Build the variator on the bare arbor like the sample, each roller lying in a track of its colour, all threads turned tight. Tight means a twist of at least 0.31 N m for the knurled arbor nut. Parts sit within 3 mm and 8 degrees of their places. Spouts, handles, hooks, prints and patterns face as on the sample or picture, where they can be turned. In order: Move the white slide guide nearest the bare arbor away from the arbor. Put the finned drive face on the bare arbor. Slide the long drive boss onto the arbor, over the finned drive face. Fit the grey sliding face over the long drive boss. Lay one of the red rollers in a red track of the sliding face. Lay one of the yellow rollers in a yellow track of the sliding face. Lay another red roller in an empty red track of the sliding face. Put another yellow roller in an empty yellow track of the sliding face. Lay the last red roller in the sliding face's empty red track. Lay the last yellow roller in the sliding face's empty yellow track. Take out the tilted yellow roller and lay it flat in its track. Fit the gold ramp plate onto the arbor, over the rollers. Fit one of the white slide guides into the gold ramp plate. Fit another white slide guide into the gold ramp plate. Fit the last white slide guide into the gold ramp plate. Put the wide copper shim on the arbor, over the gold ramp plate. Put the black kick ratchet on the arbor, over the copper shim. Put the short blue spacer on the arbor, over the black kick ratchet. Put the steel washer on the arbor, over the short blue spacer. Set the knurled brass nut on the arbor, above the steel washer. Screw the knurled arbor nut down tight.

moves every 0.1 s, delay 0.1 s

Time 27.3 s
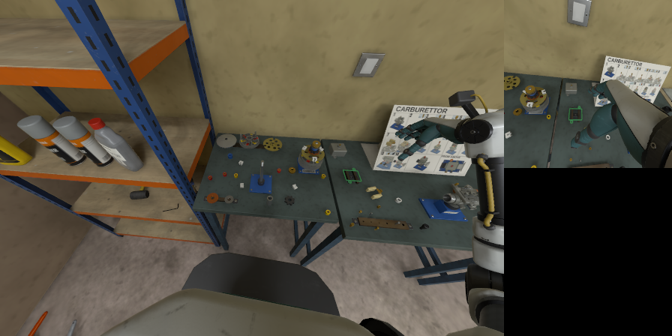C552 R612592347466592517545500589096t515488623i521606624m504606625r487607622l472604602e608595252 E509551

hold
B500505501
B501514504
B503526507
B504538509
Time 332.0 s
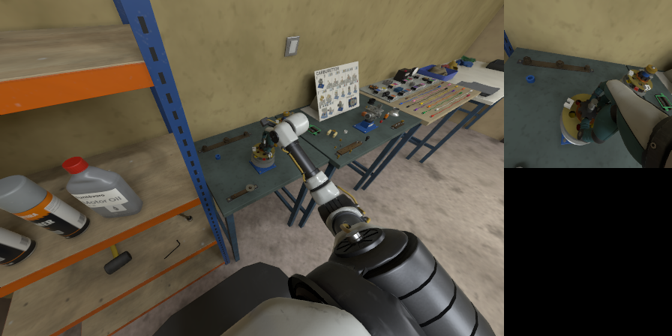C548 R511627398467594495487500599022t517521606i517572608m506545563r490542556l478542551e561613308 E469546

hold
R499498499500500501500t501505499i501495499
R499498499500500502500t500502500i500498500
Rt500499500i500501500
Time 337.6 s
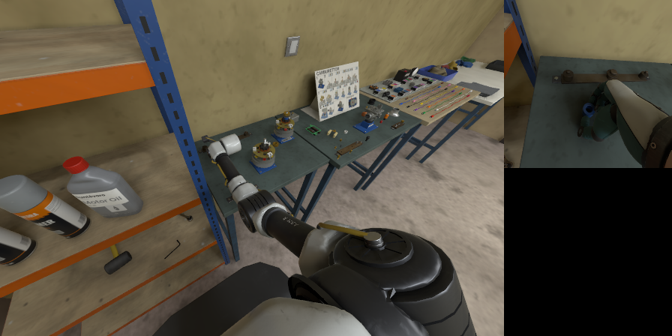C548 R455654409462593499498500600015t518525607i517568608m506544574r490540566l479539560e502610309 E469546

Rt500502500i500495500
Rt500503500i500495500
Rt500500499i500499499
Rt500502499i501497498m500500499r500500499l500500499
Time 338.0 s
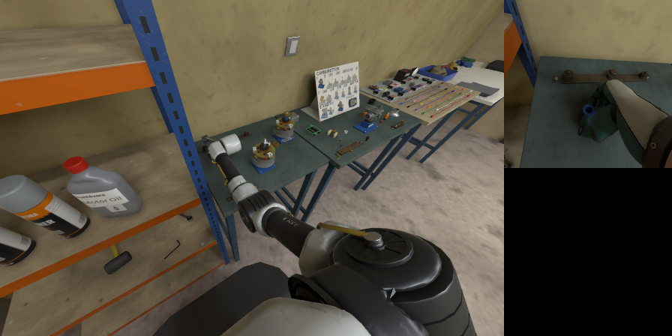C548 R455654409462593499498500600011t517527607i518563608m506544574r490540566l479539560e502610309 E469546

Rt500505498i501495497m500500497r500500497l501500497
R500497499
R501491499t501506498i501493497m500500497r500500497
R503483499m500500497r500500497l501500497
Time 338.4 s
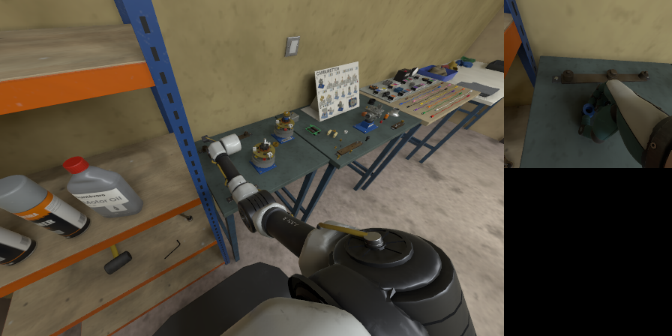C548 R455654409462593499498500600010t517528606i518563608m506544572r490540563l479539557e502610309 E469546

R510473498t500505498i501492497m500500497
R520465498m500500497r500500497
R534458497499500500500m500500497r500500497l500500498
R544453497499499500500
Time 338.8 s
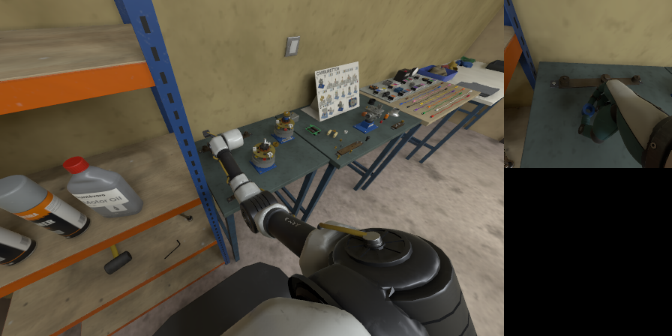C548 R458646409463593499498500600010t518529607i518563608m506544568r491540560l480539555e505611309 E469546

R549452495499499500500m500500497r499501498l500501498
R551453493499499501500
R552454490
R554455488499500502500m500501498r500501499l500501499
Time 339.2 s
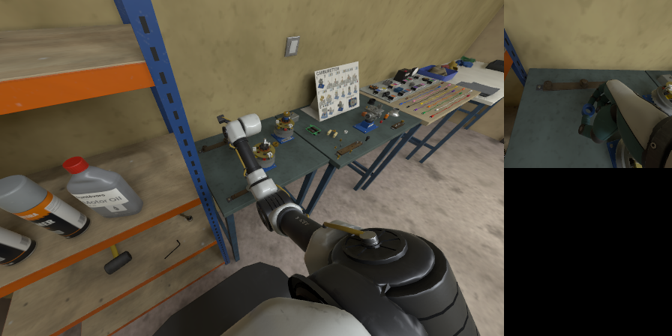C548 R475629408462592498498501600010t518529607i518563608m506544565r490541558l479540552e517614312 E469546

R555457486
R555462484
R555470483500500499500r500501499l500501499
R551481483500501498500
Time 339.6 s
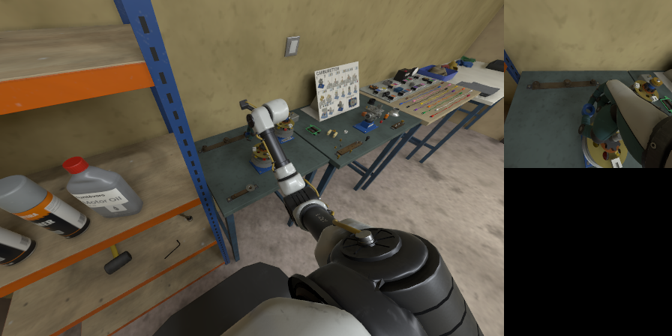C548 R496614403460592498498501600010t518529607i518563608m506545563r490541557l479541551e539613315 E469546

R537496487500500498500
R521506492500500499500
R507508496
hold
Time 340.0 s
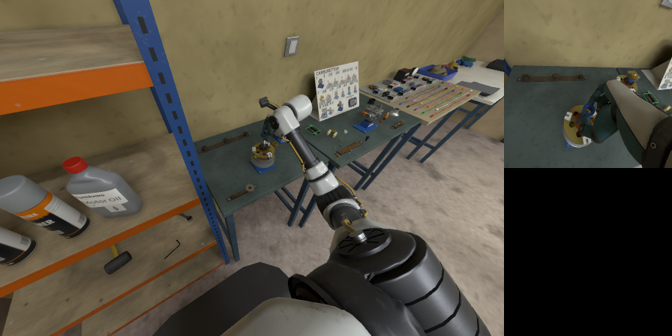C548 R510611399462593498498501600010t518529607i518563608m506545563r490542556l478542551e560609313 E469546

hold
hold
hold
R501502499501500500500
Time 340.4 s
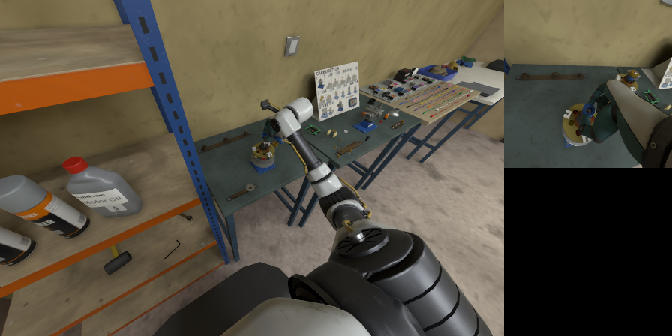C548 R511612398462593498498501600010t518529607i518563608m506545563r490542556l478542551e562609312 E469546

R500506500
R500509500
R499510500
R500511499
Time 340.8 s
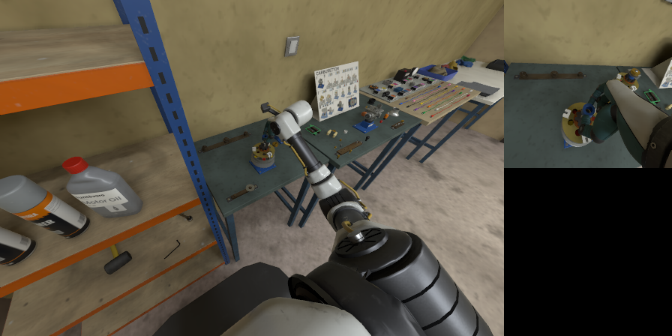C548 R511615399462593499498500600010t518529607i518563608m506545563r490542556l478542551e562610311 E469546

R500513498
R499513498
R499513498
R499511499
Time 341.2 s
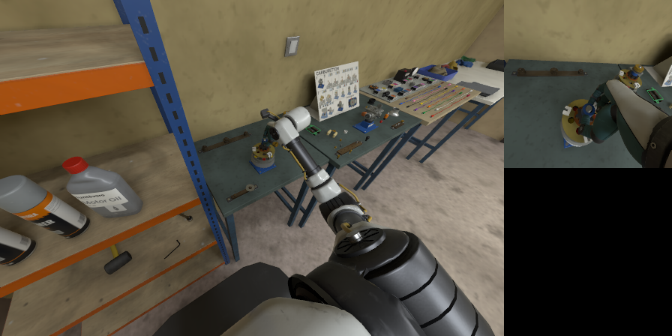C548 R511620399462593499498500600010t518529607i518563608m506545563r490542556l478542551e562611309 E469546

R500508499
R500503499t499505497r499501500
hold
hold
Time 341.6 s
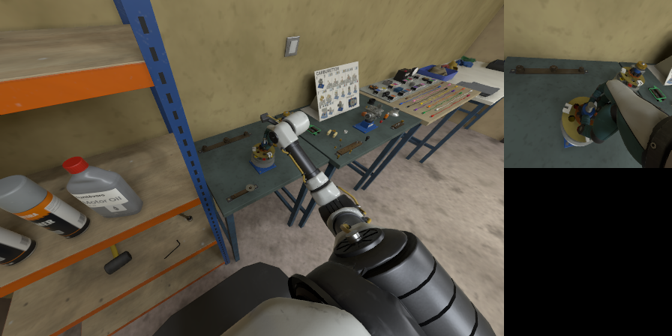C548 R511623399462593499498500600010t518529607i518563608m506545563r490542556l478542551e562613308 E469546

R500500499500500501500t499503499i501496498
R500499499500500502500t500500501i500499500r501500500
Rt500498500i500502500
Rt499495501i499504500
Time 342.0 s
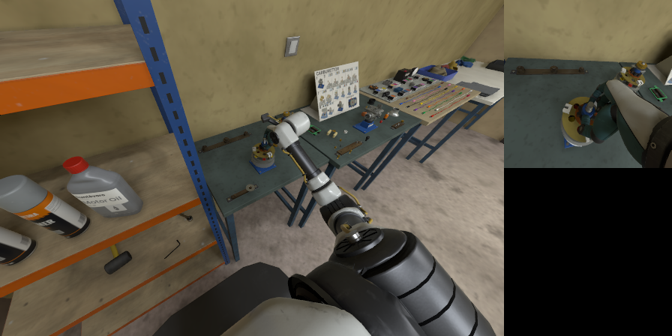C548 R511623399461592499498500600011t518528607i518564608m506545563r490543556l478542551e563613308 E469546

R501494499t499492499i499509499m500499503r500499502l500499501
R503487499m500500506r499500504l501497503
R505483499501500499500t500498499i500504500m500500506r499499504l500499504
R505484498m500500506r500497504l500499503
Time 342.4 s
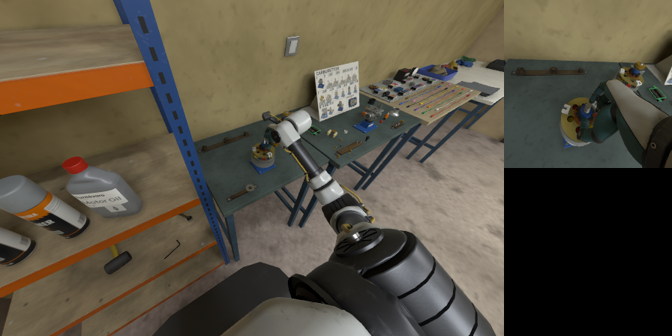C548 R512621399461592499498500600023t517520607i517572608m506544567r490542559l479540553e564612308 E469546

R503489498500500499500i500499500m500499505r500498506l500499506
Rm500499504
Rm500500503
hold
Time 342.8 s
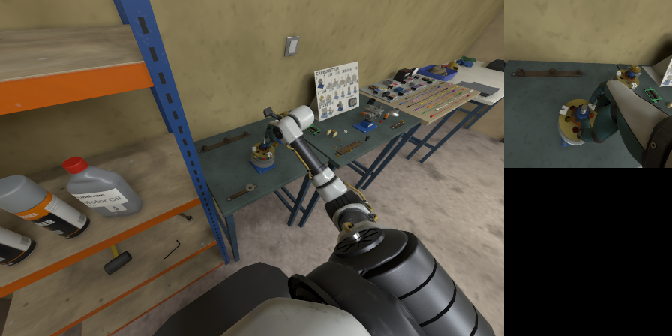C548 R514618398462592499498500600021t517521607i517571608m506543573r490540565l478539559e565610309 E469546

Rr500500501
R500494499501499499500t499495500i499506500
R502487498501496498500
R499481491503491495500
R492480479504485491500
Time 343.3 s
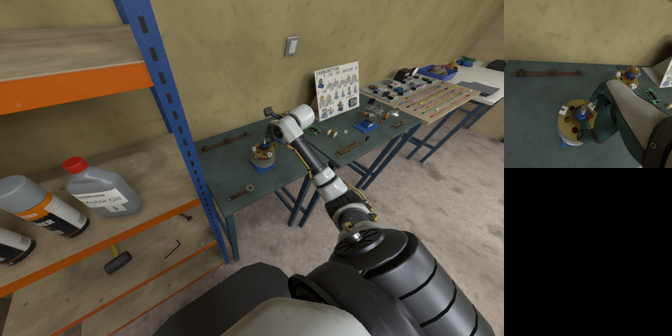C548 R514617398463593499497500600026t517518607i516576608m506544574r490540566l478539559e566609309 E469546

R482489465504482488500
R475502453504480487500
R472518448503481488500
R474532449503482490500
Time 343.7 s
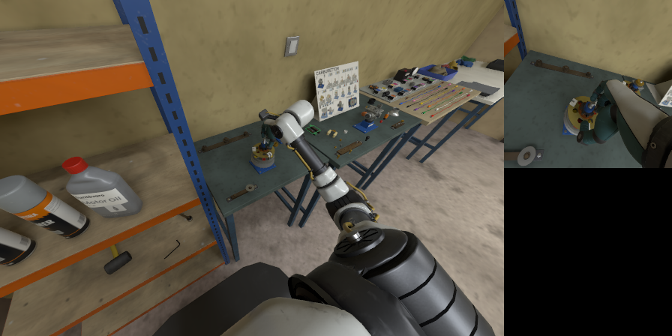C548 R509613388476597498475496597029t516517607i516577608m506544574r490540566l478539559e565610308 E469546

R478542455502485492500
R481549459501488493500
R485549465500491494500
R487547470500492495500
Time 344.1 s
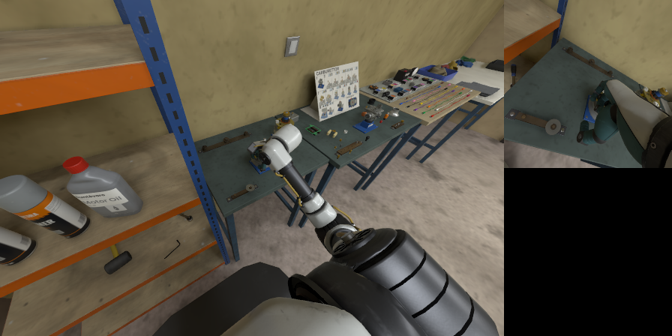C548 R501628370488599497456497590029t516517607i516577608m506544574r490540566l478539559e557624295 E469546

R490540477500494496500
R493531485
R496518493500499499500
R498508497
